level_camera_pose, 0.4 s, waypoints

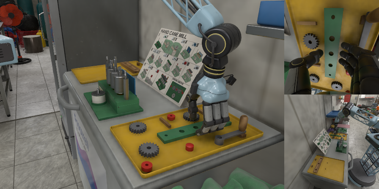R 192 384 672, -8 98 16, 41 18 -90, 53, tips 0 -39 176, 30 37 178, 0 37 178, -30 37 178. Base. Camera 1286, 0 39 92, 100 0 0
R548596418492598516541518410053t500500500i500500500m500500500r500500500 B500500500

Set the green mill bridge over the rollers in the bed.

R548598418493598516541517410053
